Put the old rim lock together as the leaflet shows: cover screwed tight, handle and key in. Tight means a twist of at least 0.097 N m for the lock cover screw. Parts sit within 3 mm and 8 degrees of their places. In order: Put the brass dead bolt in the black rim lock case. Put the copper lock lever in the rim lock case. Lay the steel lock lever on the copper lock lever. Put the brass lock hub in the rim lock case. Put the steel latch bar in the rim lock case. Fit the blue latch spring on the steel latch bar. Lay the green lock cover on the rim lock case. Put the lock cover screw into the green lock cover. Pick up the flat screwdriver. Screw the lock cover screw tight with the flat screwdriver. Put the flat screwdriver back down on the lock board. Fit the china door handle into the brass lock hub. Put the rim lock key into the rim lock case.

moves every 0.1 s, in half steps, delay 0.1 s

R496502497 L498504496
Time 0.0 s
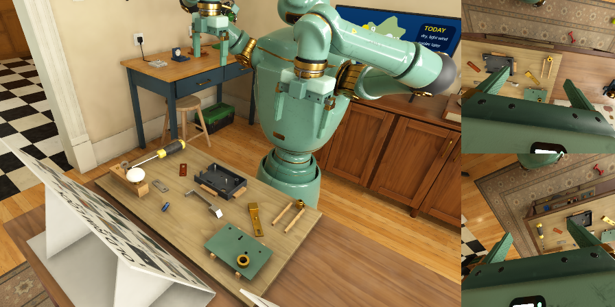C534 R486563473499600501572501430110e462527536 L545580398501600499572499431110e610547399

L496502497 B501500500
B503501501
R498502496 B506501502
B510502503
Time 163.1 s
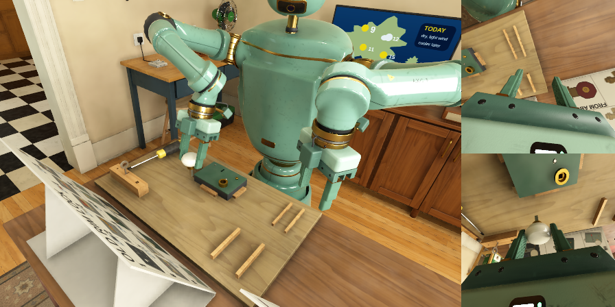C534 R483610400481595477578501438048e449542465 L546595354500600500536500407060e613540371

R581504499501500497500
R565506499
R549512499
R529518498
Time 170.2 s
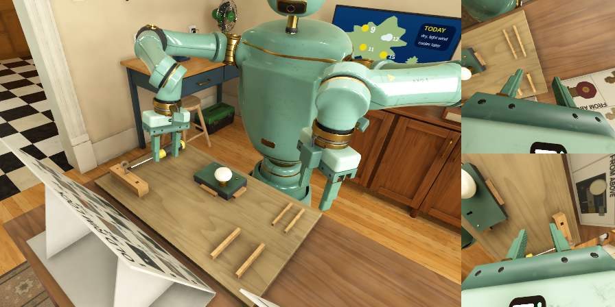C534 R458610405491599490415488449046e437553476 L546595354499600500536500407060e613541371

R438504499501576488500
R436502500501578488500
R436502500500578491500
R439502501501576493496
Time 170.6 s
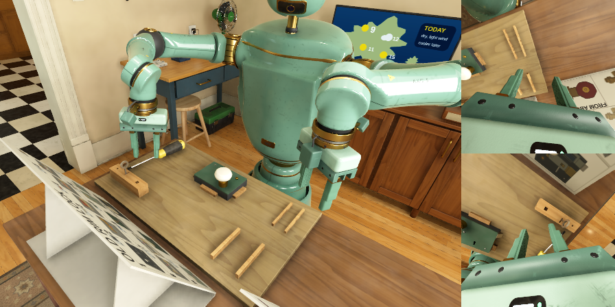C534 R445610407495600495400495505042e435556478 L546595354499600500536500407060e613541371

R443504499502570492500
R447504499503564494500
R455508497503554496500
R464512497503540496500
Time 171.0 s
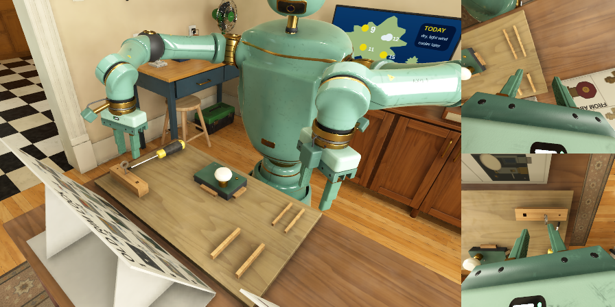C534 R434611408498600498414499551038e435558477 L546595354499600500536500407060e613541371

R475516495502526499500
R484518495502514499500
R493516495500506500500
hold
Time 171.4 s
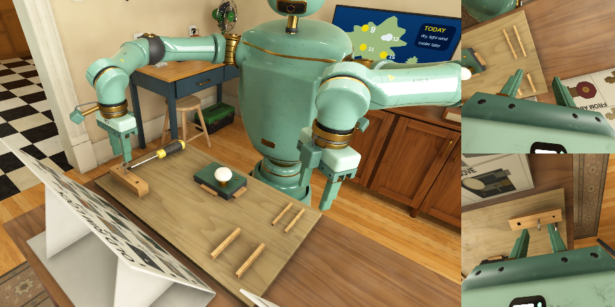C534 R431613408499600499422500562038e435559477 L546595354499600500536500407060e613541371

hold
R494504494
hold
hold
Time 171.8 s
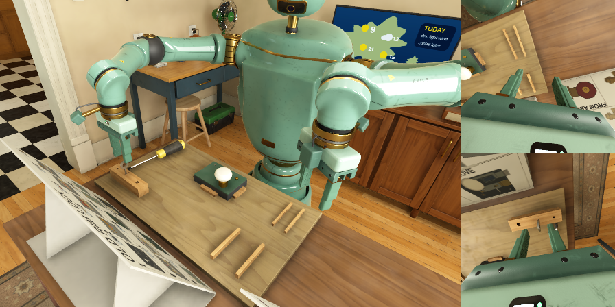C534 R431614408498600499422499563038e435560477 L546595354499600500536500407060e613541371

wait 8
R494504494
hold
hold
hold
R497514495500500500487
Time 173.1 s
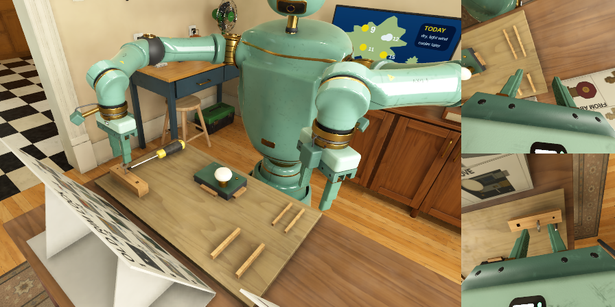C534 R430614408498600499422499562038e435560477 L546595354499600500536500407060e613541371

R495526496500502500482
R495530496499502498500
R495528496
R495524496
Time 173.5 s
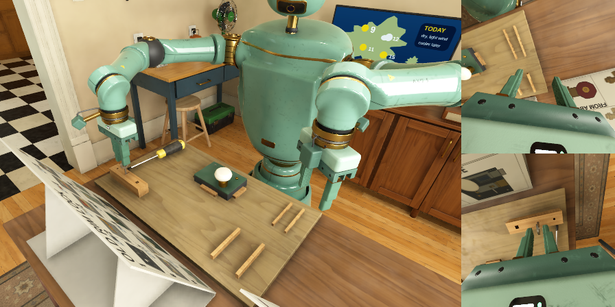C534 R430619408499600498422500563020e434563478 L546595354499600500536500407060e613541371

R497522495
hold
R496506493
hold
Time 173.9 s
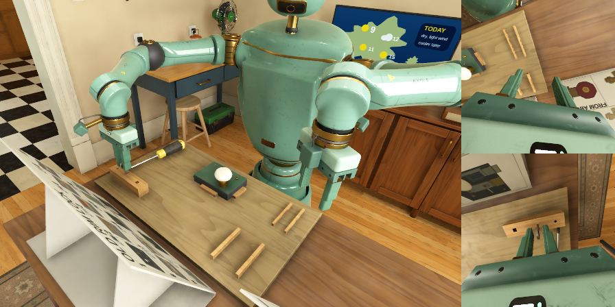C534 R430622409499600498422500563020e434564478 L546595354499600500536500407060e613541371

R496504493500500500480
hold
hold
hold
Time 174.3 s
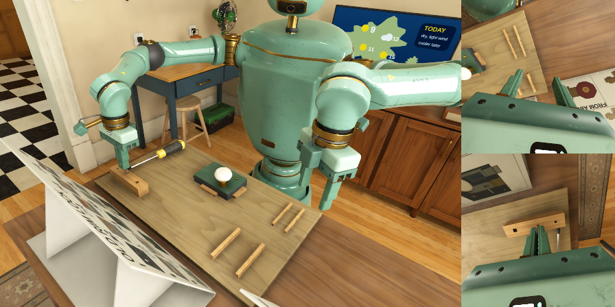C534 R430622408499600498422500563004e434564478 L546595354499600500536500407060e613541371

hold
hold
R495490496
R495478496
R498474496
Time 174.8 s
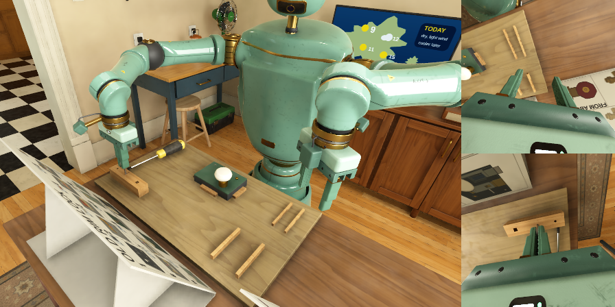C534 R430620408499600498422500563004e434564478 L546595354500600500536500407060e613541371

R498472496
R498464496
R505460497e487470527
R539470502
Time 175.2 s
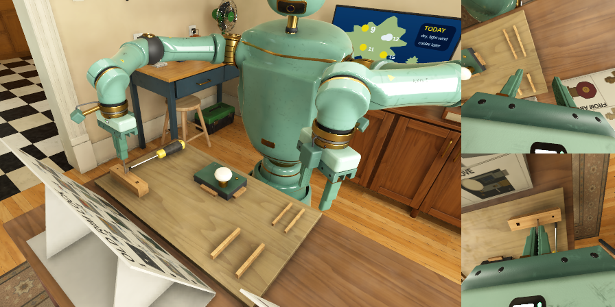C534 R431611409499600498422500563004e434559479 L546595354499600500536500407060e613540371

R575484505502500499500
R595494508
R598500509504500498500
R598504509
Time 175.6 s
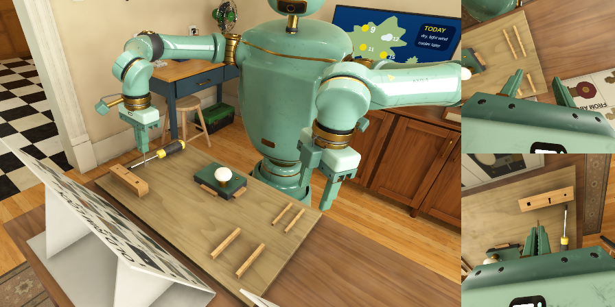C534 R450608411498600499422499563004e434558479 L546595354499600500536500407060e613540371

R600506510
R603504510503500496500
R600504510
R602504509504500498500
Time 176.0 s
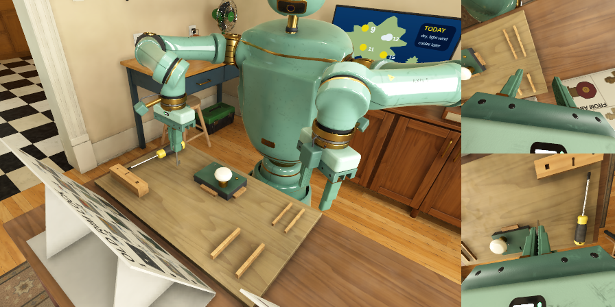C534 R473609414499600500422499563004e437558474 L546595354500600500536500407060e613540371

R600502508
R593502509
R581506507501500497500
R559512505503500496500
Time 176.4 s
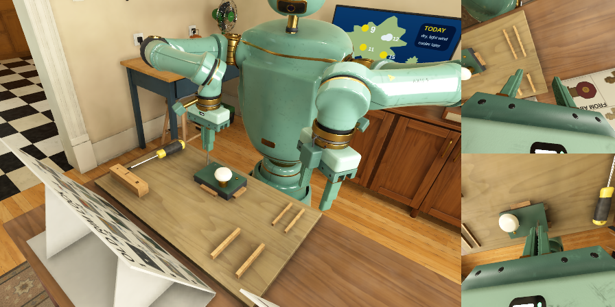C534 R493609416499600501423499563004e443559467 L546595354500600500536500407060e613540371

R542520502
R522524499
R507520496
R500514496
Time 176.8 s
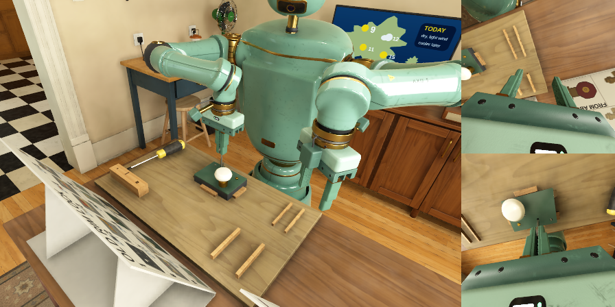C534 R499612417500600502423499563004e445562464 L546595354499600500536500407060e613540371

R498510496
hold
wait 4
R501500497
hold
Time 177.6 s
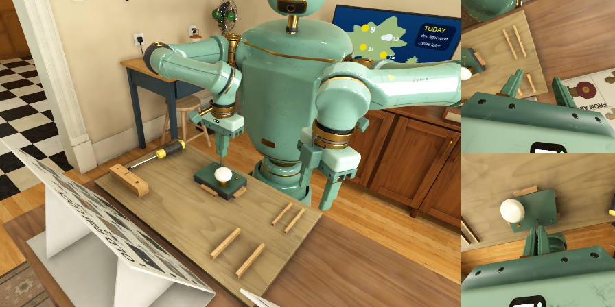C534 R499613417500600502423499563004e445563464 L546595354499600500536500407060e613540371

R501502497
hold
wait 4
R498506496499500498500
R498510496500500496500
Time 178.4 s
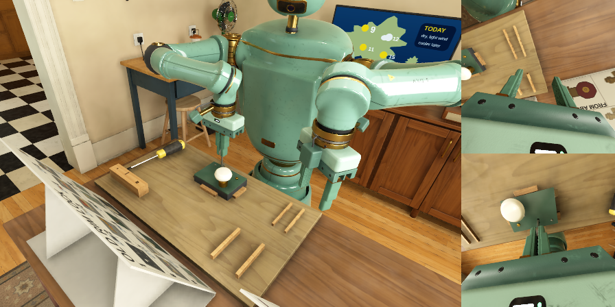C534 R499613417500600501423499563004e445563464 L546595354499600500536500407060e613540371

R499510498
R498510496
R498512496
R498512496
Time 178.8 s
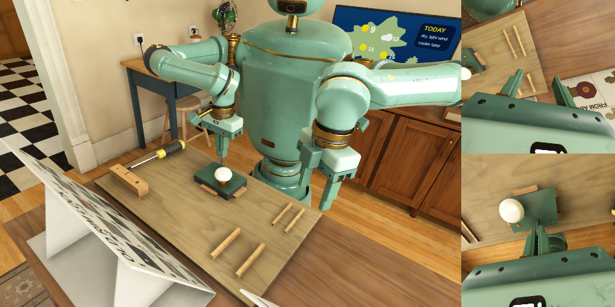C534 R499615417502600501423501563004e445564465 L546595354499600500536500407060e613540371

R498510496
R500510496
hold
hold
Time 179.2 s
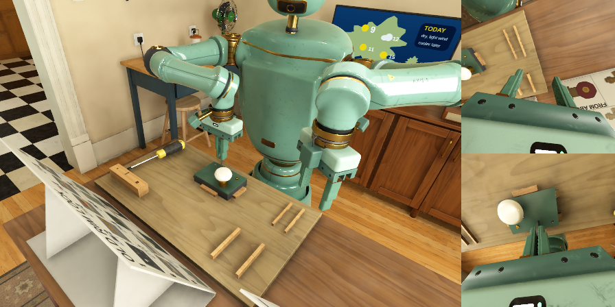C534 R499617417502600501423501563004e445566465 L546595354499600500536500407060e613540371

R499502498
hold
R498504496
R498508496
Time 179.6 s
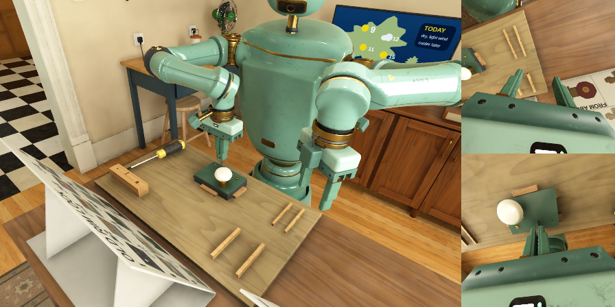C534 R499617417502600501423501563004e445566465 L546595354499600500536500407060e613540371

R500514496
R500516496
R498516496
R499516498
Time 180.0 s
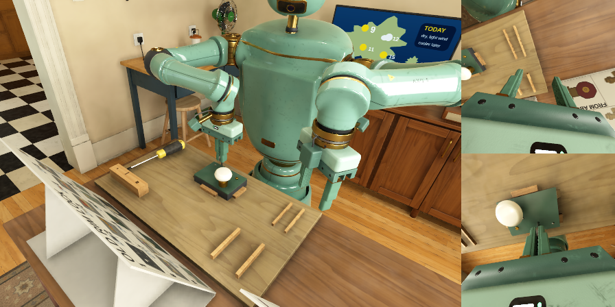C534 R499619417502600501423501563004e445567465 L546595354499600500536500407060e613540371

R499516498
R500512496
hold
hold
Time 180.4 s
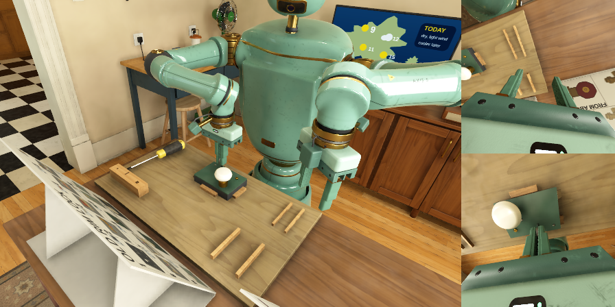C534 R499621417502600502423501563004e445568465 L546595354499600500536500407060e613540371

R500504496500500500514
hold
hold
hold
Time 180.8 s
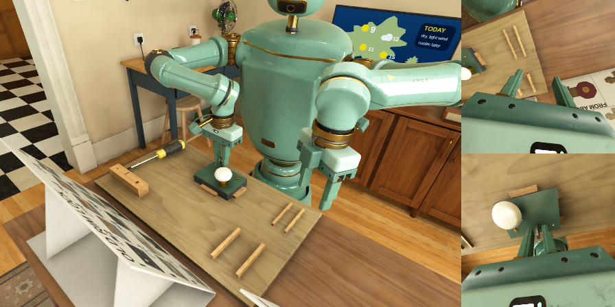C534 R499621417502600502423500563018e445568465 L546595354499600500536500407060e613540371

R499500498
hold
R498502496
hold
R498502496
R500494496
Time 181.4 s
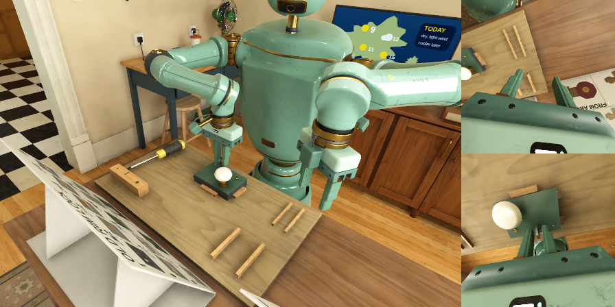C534 R499621417502600501423501563018e445568465 L546595354499600500536500407060e613540371

R501484497
R501470497
R497458499500500500506
R484446509e487462514
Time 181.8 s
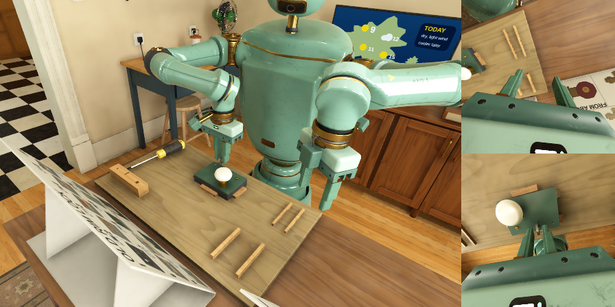C534 R499616417502600501423501563018e445564465 L546595354499600500536500407060e613540371

R467438522500500500519
R442448540
R424462557499500503511
R422472558
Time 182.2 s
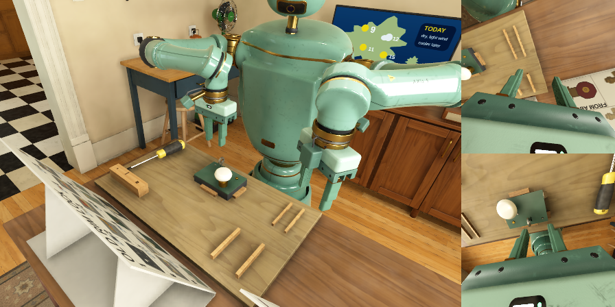C534 R492605422502600501423501563038e439559471 L546595354499600500536500407060e613541371

R430474551501500502507
R441480543
R453486534501500502503
R467490522
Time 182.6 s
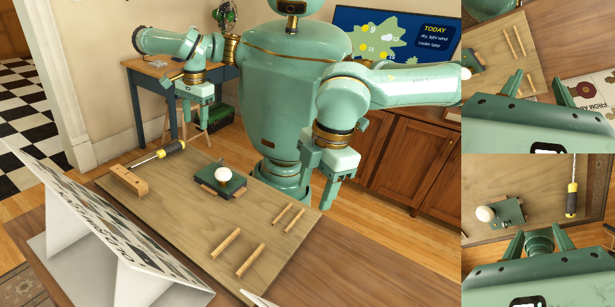C534 R477598434500600500423500563056e430554488 L546595354499600500536500407060e613541371

R477494512
R485496506
R492498502
hold
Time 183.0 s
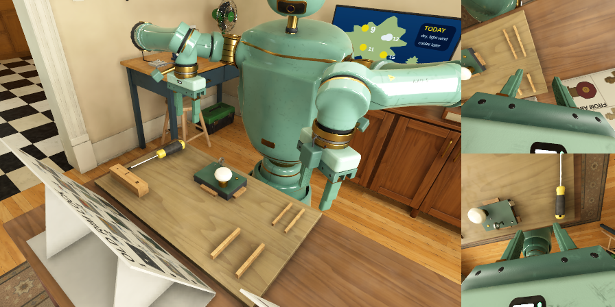C534 R472596439500600500423500563059e428553494 L546595354499600500536500407060e613541371

R498502496
hold
hold
hold
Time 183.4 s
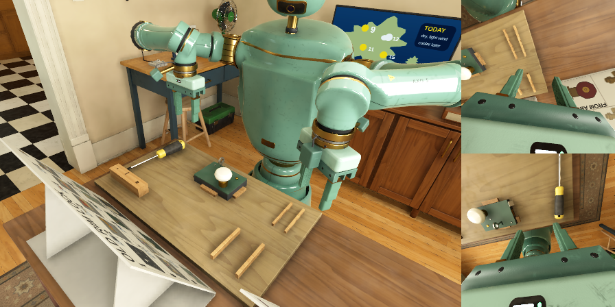C534 R472596439499600500423500563059e428553494 L546595354499600500536500407060e613541371

hold
hold
hold
hold
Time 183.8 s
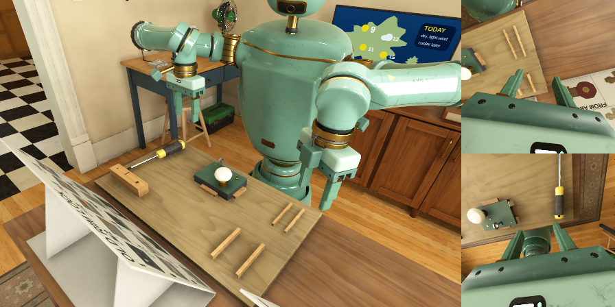C534 R472596439499600500423500563059e428553494 L546595354499600500536500407060e613541371

done
